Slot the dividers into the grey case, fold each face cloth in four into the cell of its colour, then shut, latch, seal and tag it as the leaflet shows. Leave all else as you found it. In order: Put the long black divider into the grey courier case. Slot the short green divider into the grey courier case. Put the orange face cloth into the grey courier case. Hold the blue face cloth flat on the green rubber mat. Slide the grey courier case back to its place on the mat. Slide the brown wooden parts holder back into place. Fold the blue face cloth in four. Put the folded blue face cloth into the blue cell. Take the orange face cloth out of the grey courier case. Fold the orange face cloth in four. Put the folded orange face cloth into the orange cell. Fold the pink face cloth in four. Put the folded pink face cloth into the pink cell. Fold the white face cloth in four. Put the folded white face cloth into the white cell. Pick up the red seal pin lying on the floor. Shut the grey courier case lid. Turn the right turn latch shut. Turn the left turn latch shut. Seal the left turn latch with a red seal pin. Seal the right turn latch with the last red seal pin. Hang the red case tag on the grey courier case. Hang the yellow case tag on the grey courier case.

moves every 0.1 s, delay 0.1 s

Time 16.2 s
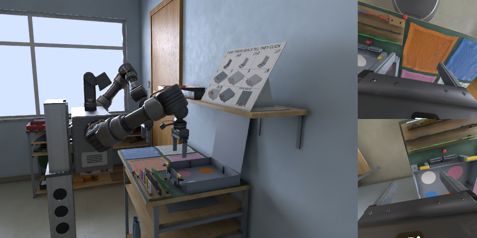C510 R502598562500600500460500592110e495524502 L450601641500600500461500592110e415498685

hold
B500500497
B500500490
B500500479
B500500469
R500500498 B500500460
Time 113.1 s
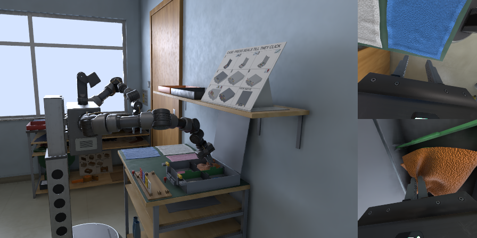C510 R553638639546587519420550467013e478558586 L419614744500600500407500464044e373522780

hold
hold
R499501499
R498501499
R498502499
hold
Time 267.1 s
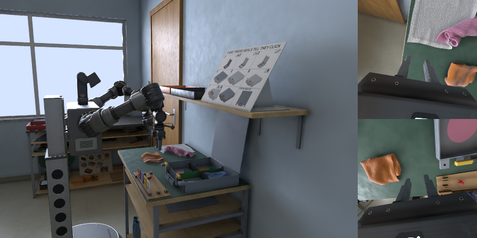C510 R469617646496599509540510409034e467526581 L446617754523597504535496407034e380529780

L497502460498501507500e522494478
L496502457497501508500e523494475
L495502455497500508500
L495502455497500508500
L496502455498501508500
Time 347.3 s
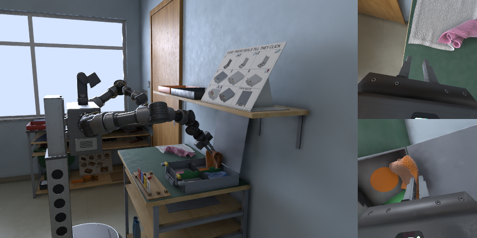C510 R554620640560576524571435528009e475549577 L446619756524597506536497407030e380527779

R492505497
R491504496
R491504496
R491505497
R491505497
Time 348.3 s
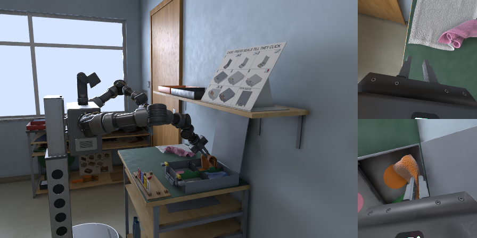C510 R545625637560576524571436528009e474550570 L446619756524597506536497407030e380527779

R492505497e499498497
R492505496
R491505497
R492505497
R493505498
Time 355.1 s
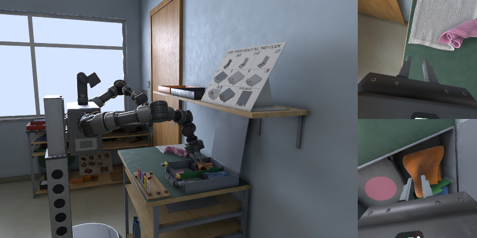C510 R532632631532594509591466524021e474546577 L446619756524597506536497407030e380527779

R502485490502495491500
R502487491502496492500
R502490492502497494500
R501493494501497496500
R501496497501498497500
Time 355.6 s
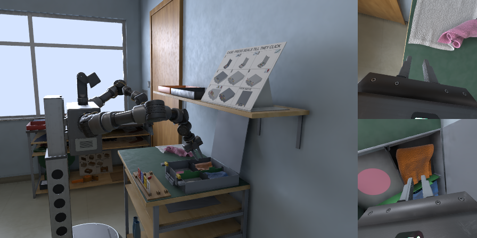C510 R533625627544589515584454528021e472545567 L446619756524597506536497407030e380527779

R501498499
hold
hold
R497499501500502501514 L501501499500500500504
R493498502500504501500 L503502497
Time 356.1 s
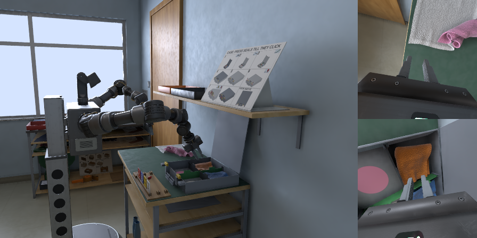C510 R533624626546587516582451529021e471545565 L446619756524597506536497407030e380527779

R486495506500508502500 L506505494500500499500
R480494508500511503500e501488515 L509507492500501498500
R474492511499515503500 L512509490500501498500
R469492513499517504500 L514510488501501498500
R468491514500518504500 L514511488501501497500
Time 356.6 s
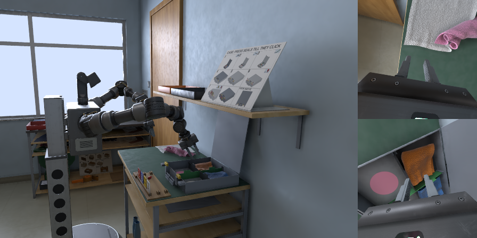C510 R523621630544589507588455513035e472539573 L450623752526596506535496406034e386530776

R468491513500519504500 L515511487501501497500
R468491513500518505500e498484530 L514511488501501498500
R468492513500518505500e494477532 L514511488500501498500
R472494511501518506500e493478528 L512509491500501498500
R476496510503518506500e493482521 L510507493
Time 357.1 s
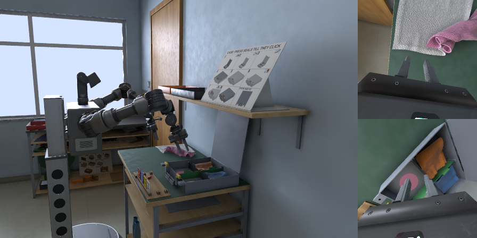C510 R508618636538592495591462486035e470532584 L457628746529595507533496406034e392534773

R480499508504517506500e496491513 L508507495500500499500
R482500506505517507500e499497507 L507506497500500499500
R483500508505517507500e499497505 L507505497
R483500508505517507500e497494506 L507505498500500499500
R483500508505516507500e498496503 L507506498500500499500
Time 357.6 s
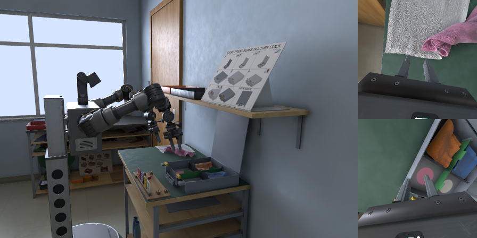C510 R498617640525596492586474456035e468527591 L462632744531595506532496405034e396536770

R483499508506516507500e500500500 L507505498500500499500
R483500508506517507500e501503498 L507505497500500499500
R483501507505517506500 L507506497
R483500508505517506500 L507506497500500499500
R483499509505517507500 L506506497
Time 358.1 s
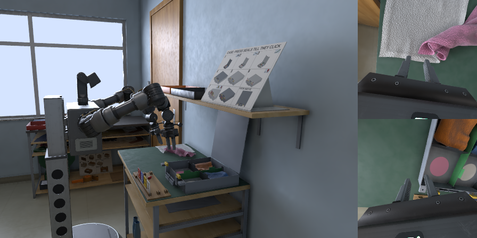C510 R489617644512599496570489430035e468526591 L466635743532594506532495406034e398539768

R483500509506517507500 L507505498500500499500
R484500508506516506500 L507505498
R486500507505514506500 L506505497
R488499506504512505500 L505504498500500499500
R491500505503509504500 L504502499
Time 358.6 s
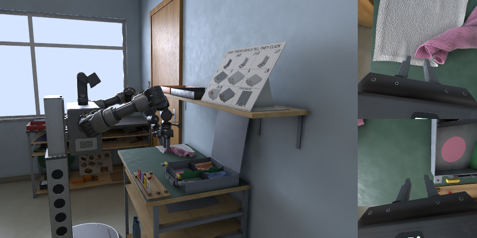C510 R480617649500600503548503412035e470530588 L469638741533594506532495406034e401542767

R494500503502505502500 L502501500
R497500502501502501500
hold
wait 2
L500501500500500500497
hold
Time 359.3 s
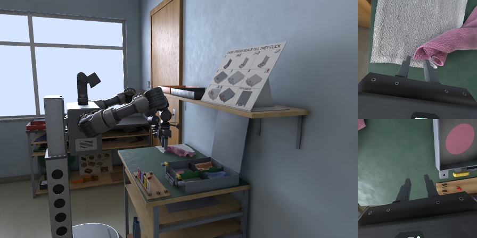C510 R478617650497600506539507408035e470531587 L470638741534594506532495406034e402543766

L501503500
L502505501
L503507501e502510502
L503507501e502512503
L503508502500501500500
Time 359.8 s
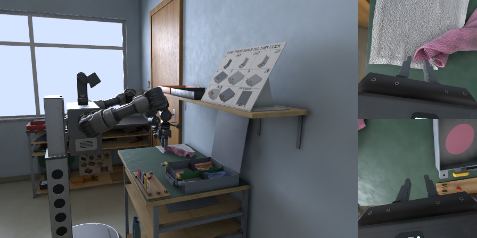C510 R478616650497600506539507408035e470531587 L471640741534594506532495406031e402545766

L504507502
L504508502
L503507501
L503506501
L503505501
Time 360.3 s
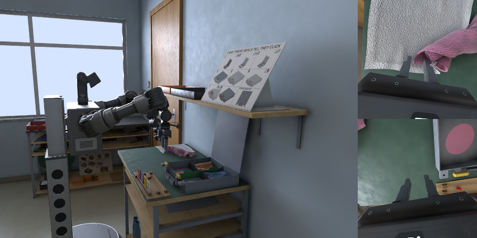C510 R478617650497600506539507408035e470531587 L473644742534594506531495405031e403549767

L502504500
hold
hold
L500500500
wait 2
L500500499500500500497
L501500499
L501500499
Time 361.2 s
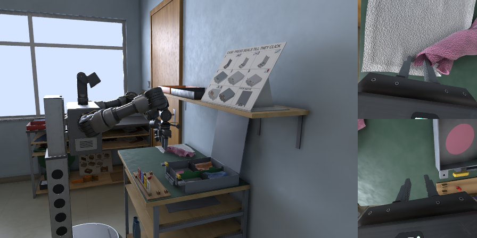C510 R478617650497600506539507408035e470531587 L474646743534594506532495405031e404551766

L501500499500500500497
hold
L500500499500500500497
L500500498
L501500498500500500497
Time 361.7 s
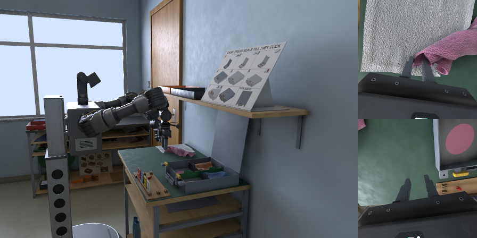C510 R478617650497600506539507408035e470531587 L474646742534594506531495405022e404551766

hold
L500500499500499500497
L500500499
L501500499500500500497
L501500499
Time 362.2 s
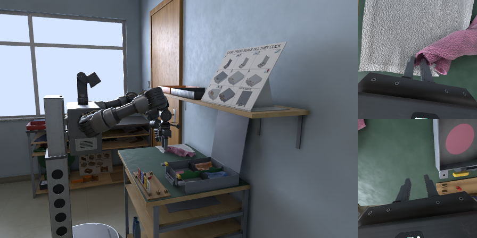C510 R478617650497600506539507408035e470531587 L474646741534594506532495405016e405551765

L500500499500500500497
L500500499
L500500499500500500497
L501500499
L501500499500500500497
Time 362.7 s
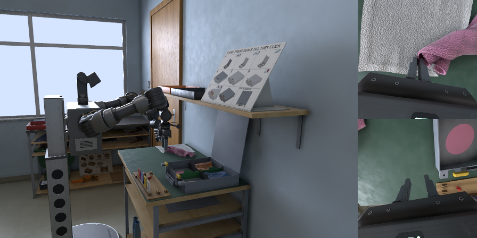C510 R478617650497600506539507408035e470531587 L475646741534594506532495405005e405551765

L501500499
L500501499
hold
hold
L500498500501500500509
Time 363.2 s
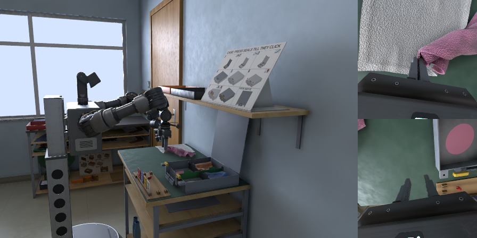C510 R478616650497600506539507408035e470531587 L475646740534594506532495405002e405551764

L499494499501500499500
L498487498501500498500
L497481496501500497500
L496475494501500496500
L496472491501501496500
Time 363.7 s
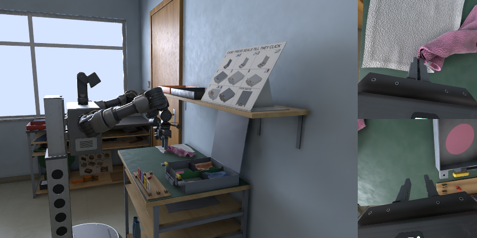C510 R478617650497600506539507408035e470531587 L474638739538592508532495405003e403546765

L495472488501503497500
L495473485501504497500
L495474483501505497500e495479495
L495475482501505497500
L495476481501505497500
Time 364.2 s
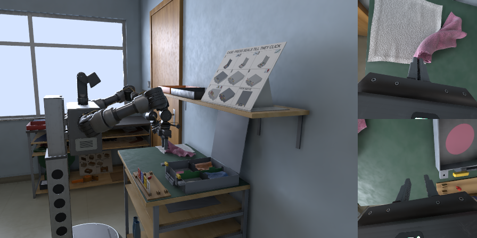C510 R478617650497600506539507408035e470531587 L471624731544590507525495403003e400535764

L495476481500506497500
L495476481500506497500
L494476481501506498500
L493476480502507499500
L492477480503508500500
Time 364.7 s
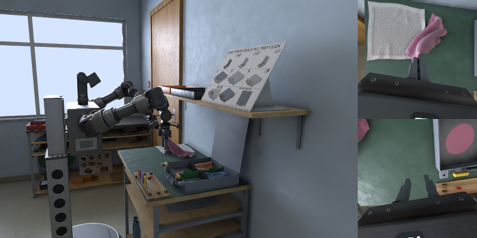C510 R478617650497600506539507408035e470531587 L469613722548587504515496401003e398529762

L490478481504509502500
L489479481506510504500
L488479481507511506500
L487479480507511506500e497477477
L487480480507511506500e496477477
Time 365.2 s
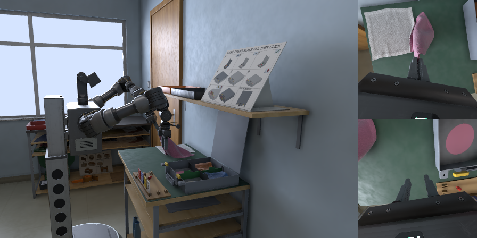C510 R478617650497600506539507408035e470531587 L463600711543590504496506400003e397516752

L487480481507511506500
L487480483506511506500
R500500500 L486481483506511506500
L484484487505512507500
L481488490505512508500
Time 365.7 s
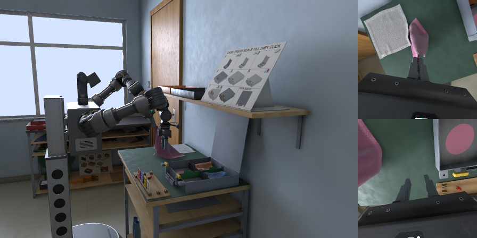C510 R478617650497600506539507408035e470531587 L457591702535593507477516404003e395508744

L479491495504512510500
L477494498503512510500
L479496499502512510500
L482497500502510509500
L487497500502507506500
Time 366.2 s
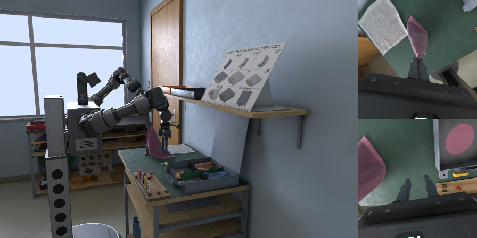C510 R478617650497600506539507408035e470531587 L446588700520598506454515413003e391504741

L492498500501504504500
L496499500
hold
hold
hold
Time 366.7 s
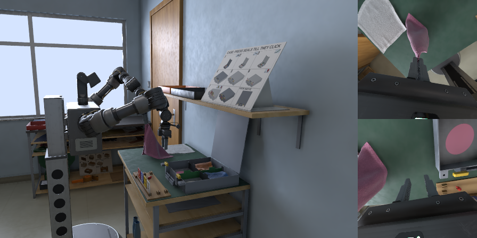C510 R478617650497600506539507408035e470531587 L443587700516599506449514415003e390503740

hold
hold
hold
hold
hold
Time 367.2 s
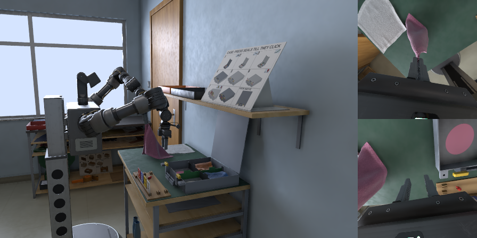C510 R478617650497600506539507408035e470531587 L443587700516599506449514415003e391503740

hold
hold
hold
hold
hold
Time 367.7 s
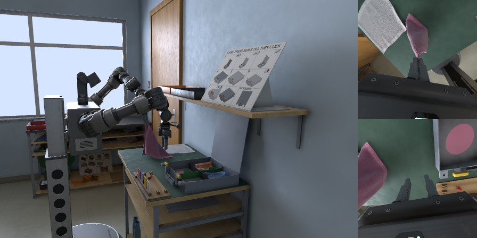C510 R478617650497600506539507408035e470531587 L443587700516599506449514415003e391503740

hold
hold
hold
hold
hold
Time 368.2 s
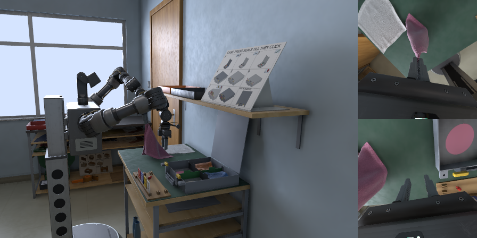C510 R478617650497600506539507408035e470531587 L443587700516599506449514415003e391503740

hold
hold
hold
hold
hold
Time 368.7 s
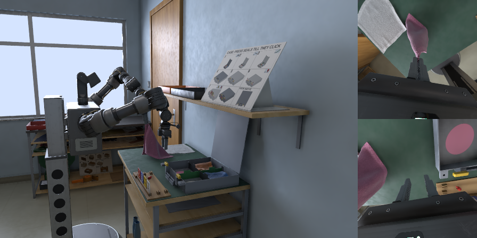C510 R478617650497600506539507408035e470531587 L443587700516599506449514415003e391503740

hold
hold
hold
hold
hold
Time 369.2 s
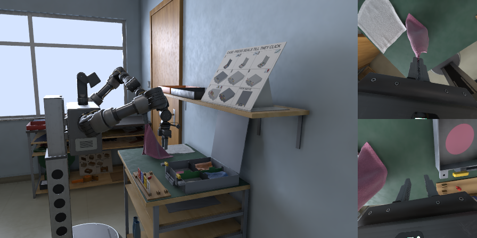C510 R478617650497600506539507408035e470531587 L443587700516599506449514415003e391503740

L501501500500501499500
L503502502500501498500
L508504504499501497500
L512506505499502496500
L515508507499503495500
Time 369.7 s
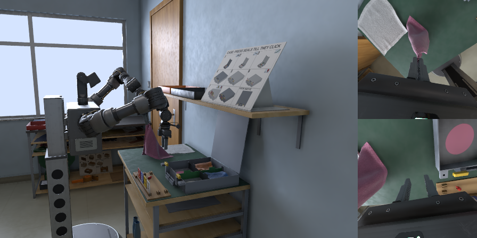C510 R478616650497600506539507408035e470531587 L446589701520598505448515416003e391504742

L517509507499503494500e502506508
L517510508498502493500
L517510508498502493500
L516511508497503494500
L514512508496503495500
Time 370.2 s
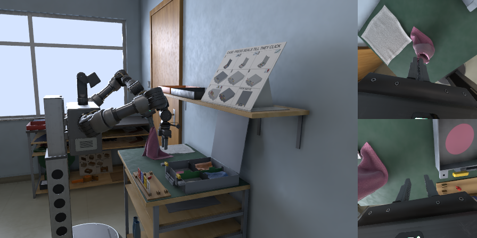C510 R478617650497600506539507408035e470531587 L454593705530596502446518418003e392508746

L513513509495503495500
L511514509495502495500
L510514509495502496500
L508515509495502497500
L505514510494502498500
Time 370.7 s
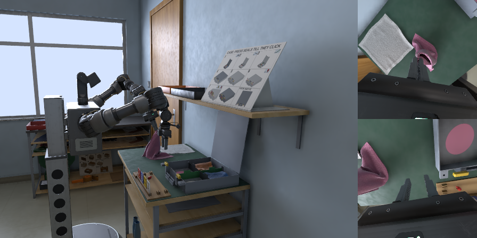C510 R478616650497600506539507408035e470531587 L460601710537592491444515419003e393518758

L501513511494502499500
L496512513495502500500
L493511514495502501500
L491511514495501502500
L491510514495501503500
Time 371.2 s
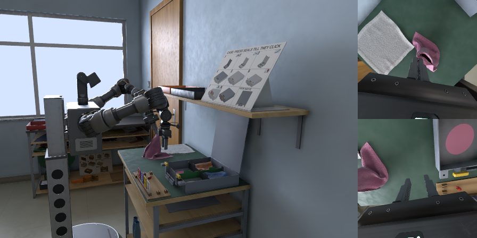C510 R478617650497600506539507408035e470531587 L459607716537591482441508419003e391524767

L491510513496501503500e490508515
L492508511496501502500e491506512
L495505507
L496503504499500501500
hold
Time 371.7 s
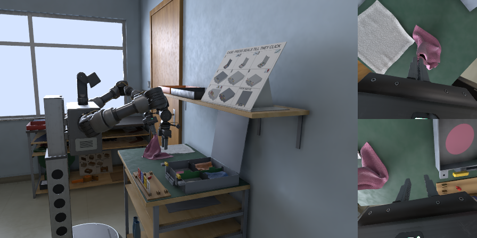C510 R478616650497600506539507408035e470531587 L455611722533591476440501420003e386528775

hold
L500500500
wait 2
R498500501500502500500
R496500502500505501500
R492501503499508501500
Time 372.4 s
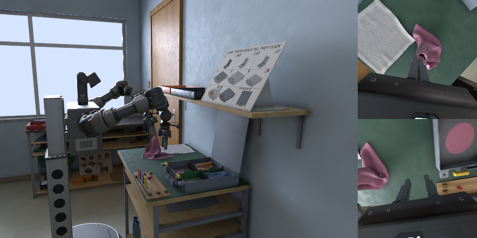C510 R477617650497600507538507408035e470531587 L455612722533591476440501420003e386529775

R489502505499512502500
R486503507499515502500
R484503509499517502500
R482503509499519502500
R482503509500519503500
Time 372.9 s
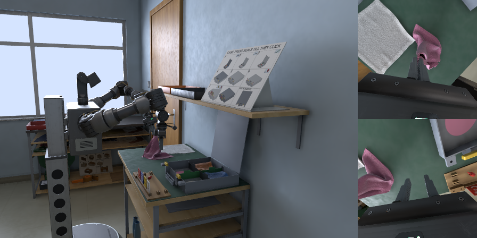C510 R470618654495600506509506401035e471533591 L455612722533591476440501420003e386529775

R483503508500519503500e500501508
R483503508499519503500
R482503509499519503500
R482504510499519503500
R483505511500519502500
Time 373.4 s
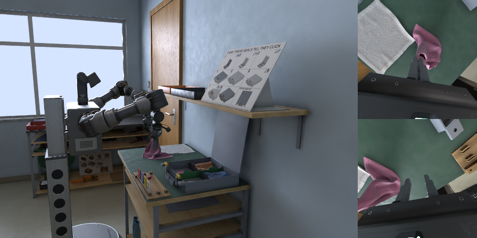C510 R460620659492599506475504403035e472534595 L455612722533591476440501420003e386529775

R483505512501519502500
R483507516502518502500
R484509520502519502500
R484510522503519502500
R484511523504519502500
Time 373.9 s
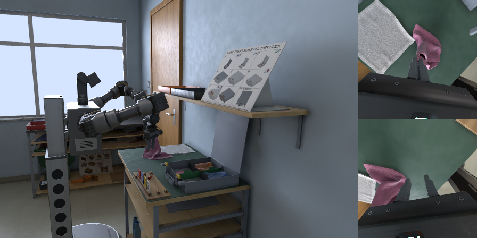C510 R452624667492599512444506417035e473539602 L455612722533591476440501420003e386529775

R484511523504519502500
R484510522503519501500e499507521
R484510522503518501500
R485511523503518501500
R488515526503517501500
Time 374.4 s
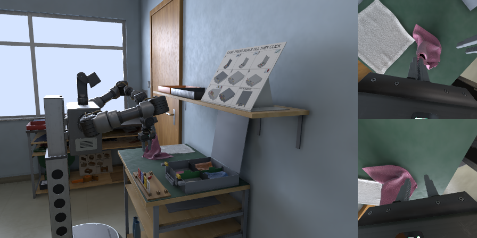C510 R444629678495598519422508438035e473543610 L455612722533591476440501420003e386528775

R491518528503515501500
R494518527502513501500
R496515524501511501500
R497511518501507500500
R498507511501504500500
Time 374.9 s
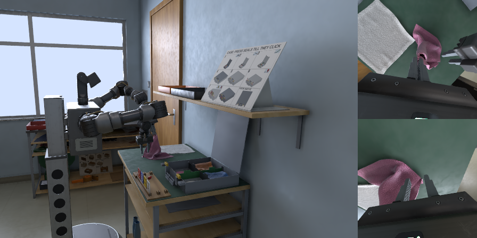C510 R441637691498597523409508460035e471551624 L455612722533591476440501420003e386529775

hold
R500501501
hold
hold
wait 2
R500502500
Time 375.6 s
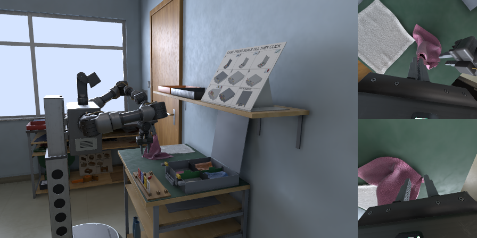C510 R440639693499597524408508462035e470553627 L455612722533591476440501420003e386529775

R500504500
R499506501499500500500
R499507502
R500508502499500500500
R500509502499500500500
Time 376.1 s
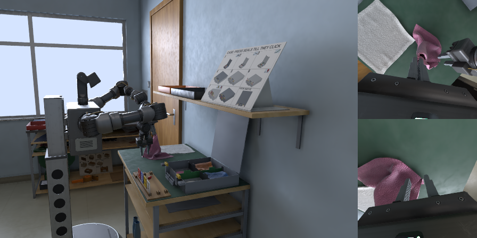C510 R440642694499597523408508462035e470555628 L455612722533591476440501420003e386529775

R499509502498500500500e498501506
R499508502
R500505502
R500504500
R500503500
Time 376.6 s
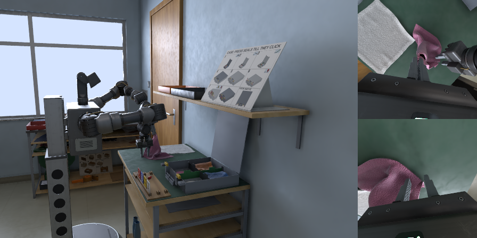C510 R440645695499598521408507461035e469556631 L455612722533591476440501420003e386529775

R500502500499500500500
hold
hold
hold
hold
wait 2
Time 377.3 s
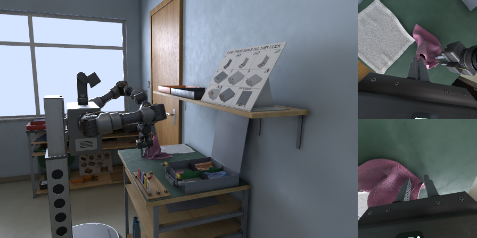C510 R440646695499598520408507461035e469557631 L455612722533591476440501420003e386529775

hold
R500501500
hold
R500502500
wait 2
R499501501
hold
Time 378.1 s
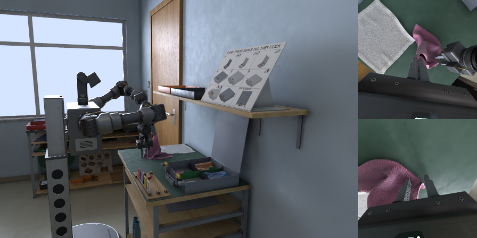C510 R440646695499598520408507461035e469557631 L455612722533591476440501420003e386529775

hold
R500501500
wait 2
R500501500500500500497
hold
R500501500
R501501500500500500497
R501501501
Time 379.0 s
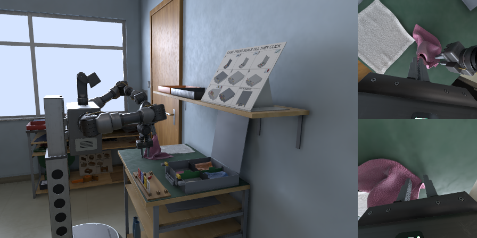C510 R440646695499598520408508462030e469557631 L455612722533591476440501420003e386529775

R501501501500500501497
R501502501
R501502501500500500497
hold
R501501500500500500497
